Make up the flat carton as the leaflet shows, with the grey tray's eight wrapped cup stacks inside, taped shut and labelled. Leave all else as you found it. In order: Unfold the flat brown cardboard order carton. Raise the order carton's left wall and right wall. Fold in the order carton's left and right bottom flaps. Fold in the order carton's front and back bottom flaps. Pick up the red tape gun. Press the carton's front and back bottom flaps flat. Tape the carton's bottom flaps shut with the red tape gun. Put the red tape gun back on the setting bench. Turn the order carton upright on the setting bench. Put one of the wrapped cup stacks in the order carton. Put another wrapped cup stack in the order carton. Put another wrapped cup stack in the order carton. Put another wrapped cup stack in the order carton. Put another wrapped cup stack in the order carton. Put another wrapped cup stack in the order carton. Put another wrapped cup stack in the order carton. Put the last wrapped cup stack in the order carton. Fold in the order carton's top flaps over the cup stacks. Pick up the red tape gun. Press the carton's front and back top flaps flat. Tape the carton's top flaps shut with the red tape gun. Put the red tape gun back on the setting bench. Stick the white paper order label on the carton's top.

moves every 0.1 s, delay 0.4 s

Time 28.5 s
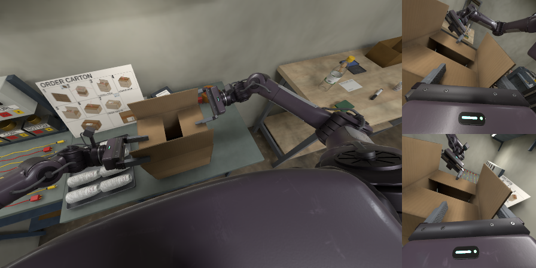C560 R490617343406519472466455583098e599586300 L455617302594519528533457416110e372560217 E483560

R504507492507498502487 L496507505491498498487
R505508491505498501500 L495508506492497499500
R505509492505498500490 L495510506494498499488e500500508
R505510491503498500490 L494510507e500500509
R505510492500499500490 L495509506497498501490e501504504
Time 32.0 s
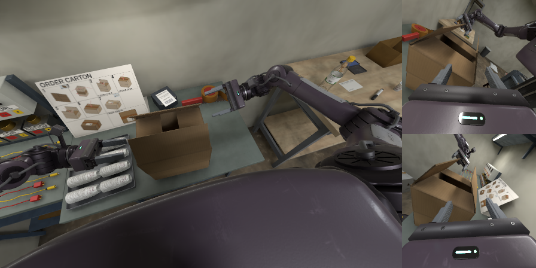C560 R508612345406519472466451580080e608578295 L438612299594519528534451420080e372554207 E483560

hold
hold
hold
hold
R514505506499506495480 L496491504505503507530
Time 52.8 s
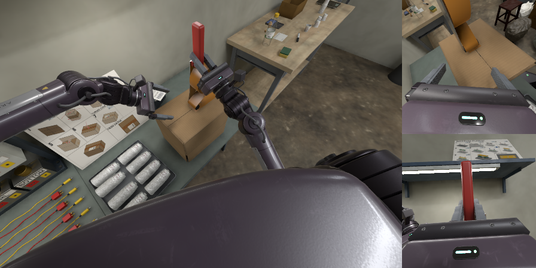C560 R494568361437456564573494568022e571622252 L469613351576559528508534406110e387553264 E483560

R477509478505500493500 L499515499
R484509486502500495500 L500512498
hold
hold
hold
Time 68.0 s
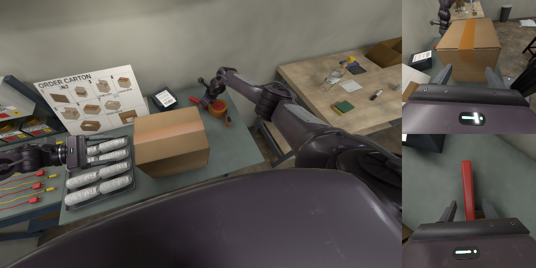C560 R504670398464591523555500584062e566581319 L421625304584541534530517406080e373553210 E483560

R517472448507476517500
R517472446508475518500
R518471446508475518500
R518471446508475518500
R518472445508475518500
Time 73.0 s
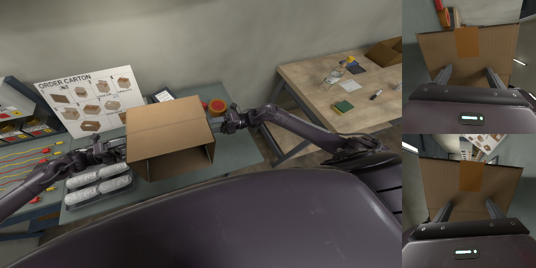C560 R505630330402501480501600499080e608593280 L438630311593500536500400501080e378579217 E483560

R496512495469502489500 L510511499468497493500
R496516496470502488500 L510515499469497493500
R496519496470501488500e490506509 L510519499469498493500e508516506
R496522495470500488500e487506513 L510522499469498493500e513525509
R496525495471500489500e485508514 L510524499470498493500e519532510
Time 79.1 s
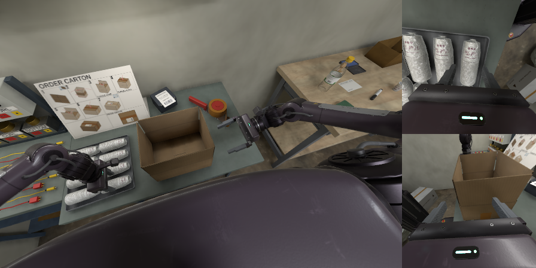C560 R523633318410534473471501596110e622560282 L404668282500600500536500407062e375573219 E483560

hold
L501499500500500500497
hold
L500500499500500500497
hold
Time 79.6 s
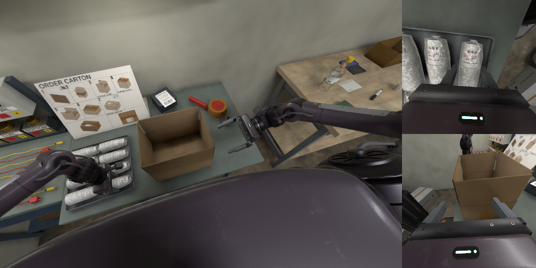C560 R523633318410534473471500596110e622560283 L403674281500600500536500407056e376575219 E483560

L500499499500500500497
L500499499
L500500499500500500497
L501493499
L502481499
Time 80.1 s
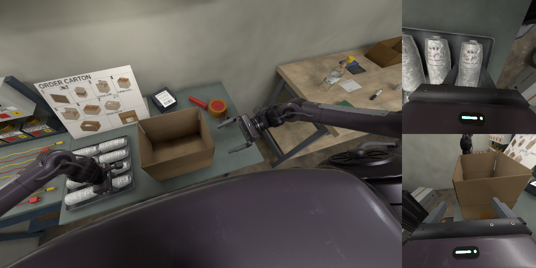C560 R523633318410534473471500596110e622560283 L404674281500600500536500407047e376575219 E483560

L502468501501500500497
R501499499 L503458502
L508451508502500501500e495485505
L513448516505501502497e495481513
L516450521507502502500e496479518
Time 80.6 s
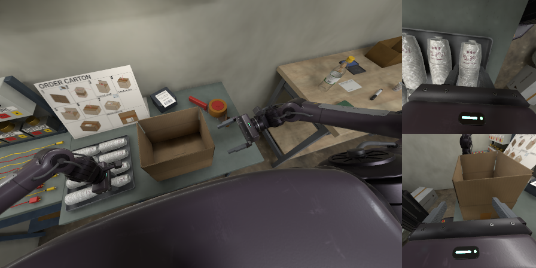C560 R523633318410534473471500596110e622560282 L404668281500600500536500407045e375572218 E483560

L516456520506501502500e497480520
L515459519506501502500e498477521
L516459519507502502500e499471521
L517458520507502503500e501468525
Re499500501 L521460523507501503500e505467530
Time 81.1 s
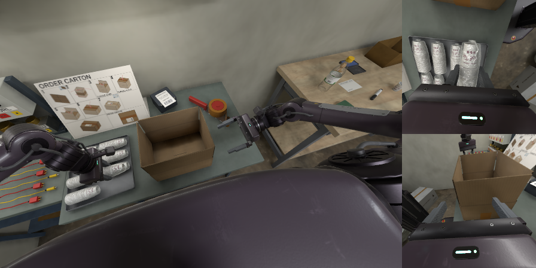C560 R523633318410534473471501596110e622560283 L410641289497600509534509406043e372561224 E483560

L529466528508501502500e510467537
L539475532508502502500e517465546
L546486534508501503500e526463555
L551494534508501503500e537460558
L553498534508501502500e548459555
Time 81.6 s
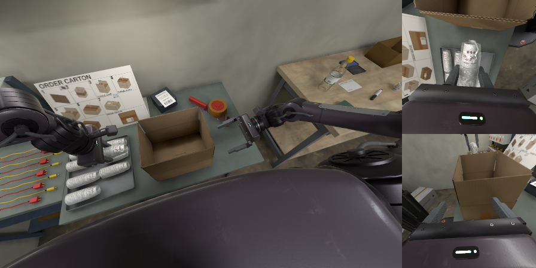C560 R523633318410534473471500596110e622560283 L420620302493597522531523408043e374544239 E483560

L552501533508501502500e552471550
L551505531508501502500e550490545
L550512528506501501500e549505541
L547522523504501500500
L544532519503501500500
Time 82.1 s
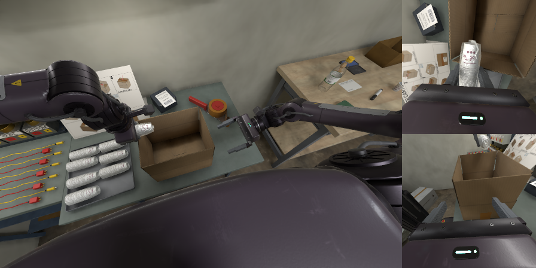C560 R523633318410534473471501596110e621560282 L447615321488593536528538412043e396524268 E483560

L542541515
L537547512
L527553509
R499499498 L516556506
L508557503
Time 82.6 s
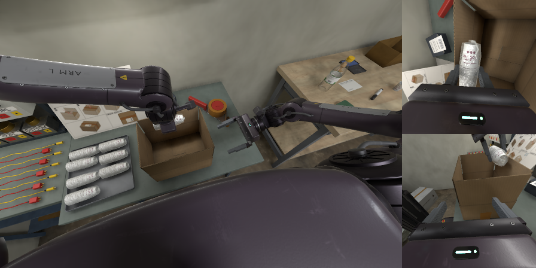C560 R523633318410534473471501596110e621559282 L472627335487589543526545415043e422533288 E483560

L503553501
L501544499
L500534498
L499525498e501526496
L499517498500500500511e500518497
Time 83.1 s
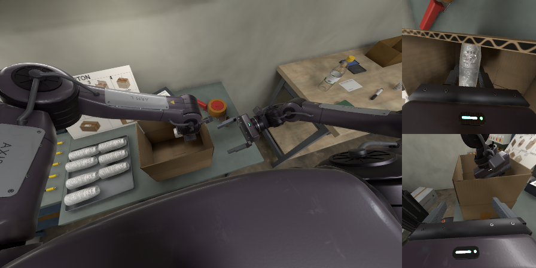C560 R523633318410534473471500596110e621559282 L484657340487589544526546415043e435554292 E483560

L498508498e502507499
L499502499e500504499
Le499503499
hold
hold
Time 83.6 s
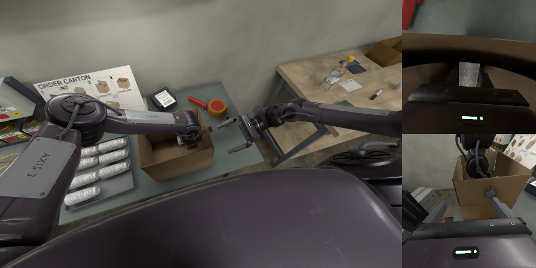C560 R523633318410534473471501596110e621559282 L484672340487589543526545415043e436564291 E483560

hold
hold
hold
hold
L499499498
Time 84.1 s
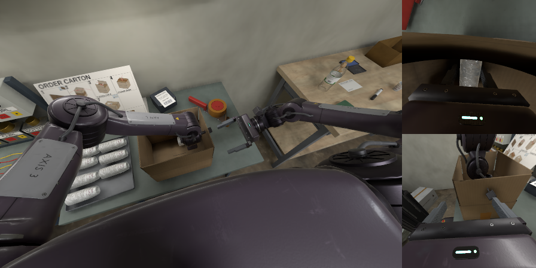C560 R523633318410534473471500596110e621559282 L484673340487589543526545415054e436565291 E483560

hold
hold
L499484493500500500508
L498467488
L491452489e482468502
L483443492
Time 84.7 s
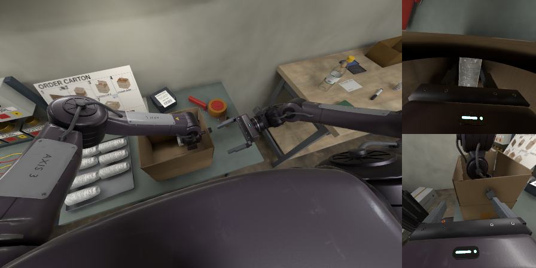C560 R523633318410534473471500596110e621559282 L484673340487589543526545415054e436565291 E483560

L475442492498500499500
L467446490496500499500
L457454487494500498500e456467480
L450460484491500498500
L447462483490500497500
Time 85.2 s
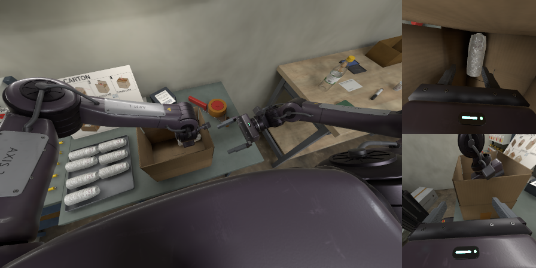C560 R523633318410534473471500596110e621559282 L479650335487589543526545415062e423548290 E483560

L448464481490500497500
L450470475491499499500e462484462
L454478467493499500500e472478462
L460489455494499502500e473484461
L464499446495499503500e474496461
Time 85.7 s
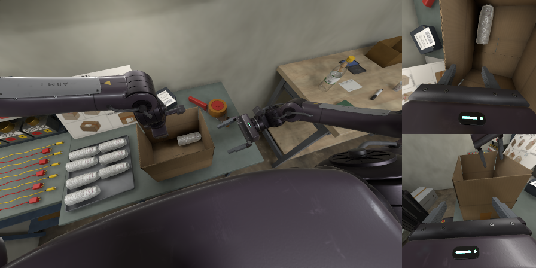C560 R523633318410534473471500596110e621559282 L454626328491595531527532409062e397534273 E483560

L462509448495498503500e474505460
L458516454495498502500e475513457
L453524462494499501500e477519455
L450530468494499501500e481524456
L448532471494499501500e485527456
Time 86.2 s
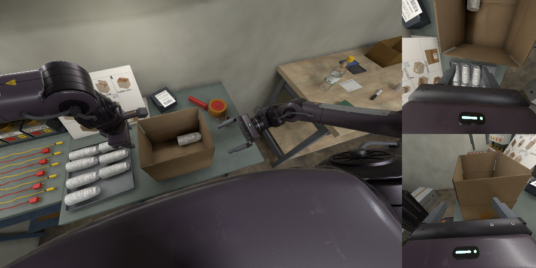C560 R523633318410534473471500596110e621559282 L432619306489597519528522407062e381529251 E483560

L448533472494499500500e490524457
L449533472495499500500
L450532472495499501500
L449531473495499501500
Re499503501 L450531474494500500500e501515479
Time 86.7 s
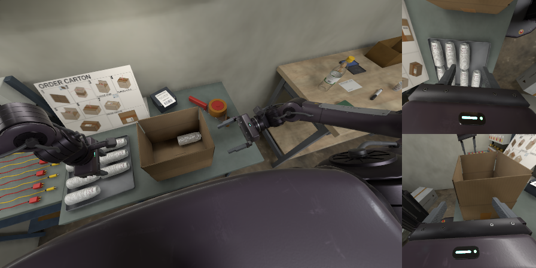C560 R523633318410534473471500596110e622560282 L406635287487599508530512405062e372542225 E483560

L457527477495500500500
L467520481497499501500
L483509491499500501500
L496502497
hold
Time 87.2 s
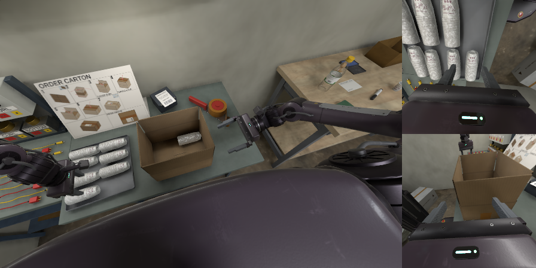C560 R523633318410534473471500596110e622560283 L378653273488599497532502405062e372550210 E483560

hold
hold
hold
L501500500
L502500500
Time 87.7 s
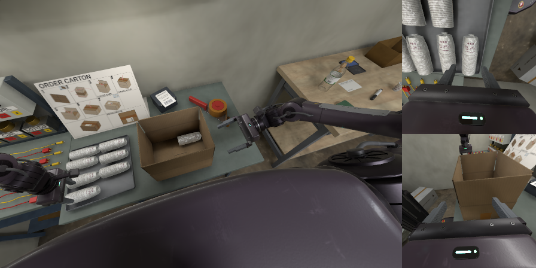C560 R523633318410534473471500596110e622560283 L371657269487599496532500405062e372550209 E483560

L502499500
hold
hold
hold
L507510502500497500500
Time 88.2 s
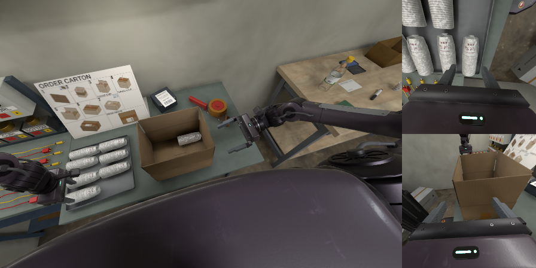C560 R523633318410534473471500596110e622560283 L372657270487599496532500405062e372550210 E483560

L513522504500495500500
L511528504500496500500
L507529502500497500497e500510519
L504525500
L501519499
L500510499
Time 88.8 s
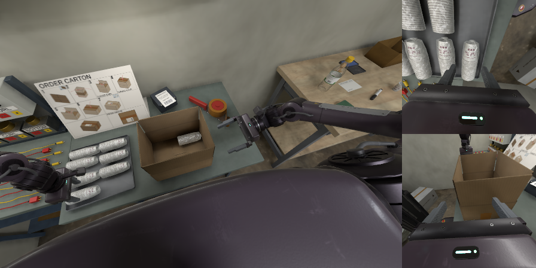C560 R523633318410534473471500596110e622560283 L375663271487599495536500407062e371552217 E483560

L501503499501500500497
hold
L500498499500500500497
hold
L500499499500500500497
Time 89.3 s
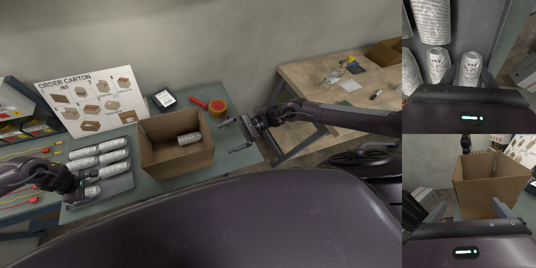C560 R523633318410534473471500596110e622560282 L376674272487599495538500407056e372555221 E483560

hold
L501500499500500500497
hold
L500497499500500500497
L501487499
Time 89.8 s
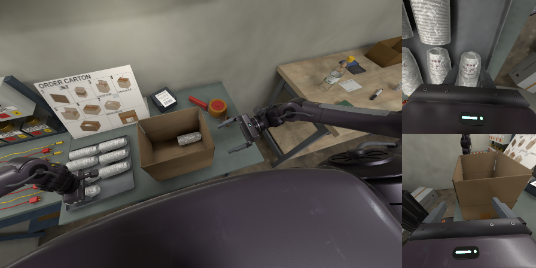C560 R523633318410534473471500596110e622560282 L376673272487599495538500407050e372555221 E483560

L502474500
L506463502501500500497
L511456506501501501500
L523455514503501502500
L536457522504501502497
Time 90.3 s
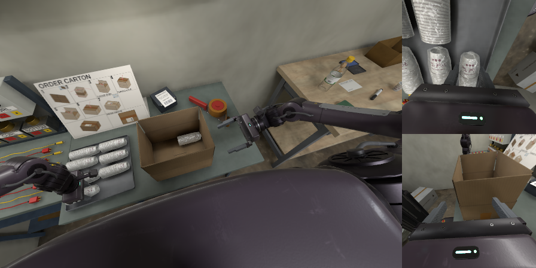C560 R523633318410534473471501596110e622560282 L377670272487599495538500407045e372553218 E483560

L543460527505502502500
L544461529506502502500e501488533
Re499500501 L545461528506501502500e503480540
L546460528506501502500e507469545
L546460528506502502500e514457548
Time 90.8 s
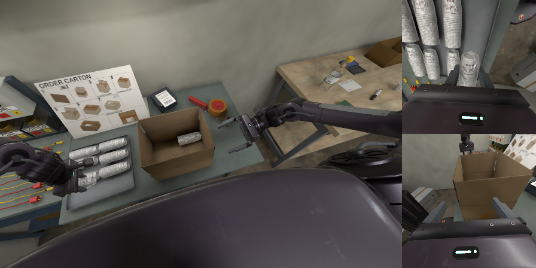C560 R523633318410534473471500596110e622560283 L389646280485599501536506407043e371549219 E483560

L545461528506502502500e524448549
L546467529506501502500e531452549
L547474531507501502500e539459548
L549484535508502502500e543471548
L551492537509502503500e546485550
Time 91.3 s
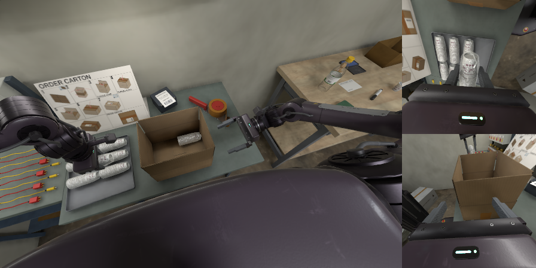C560 R523633318410534473471500596110e622560282 L414625296481597513532519407043e378530243 E483560

L553497538509501502500e550494548
L553500538509501502500e557490541
L548505535509502502500e556494534
L540513529508502502500e548507529
L522534517505501501500
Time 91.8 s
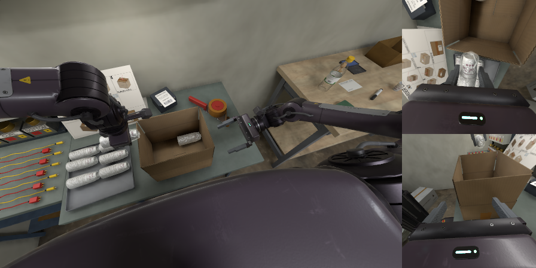C560 R523633318410534473471500596110e621560282 L440615315476593527529534410043e402516270 E483560

L505554507e514541523
L494564502e506546519
L491566501e507545515
L492563500e500551510
L493559499e493556504
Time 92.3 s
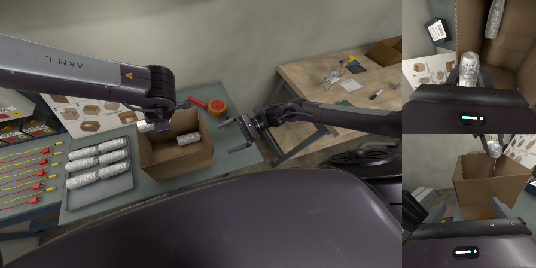C560 R523633318410534473471500596110e620560282 L460626331474588539526545415043e422524285 E483560

L493551497e490553499
L495540497e491544496
L496529497e497531496
L498521498500500500511
L499511499
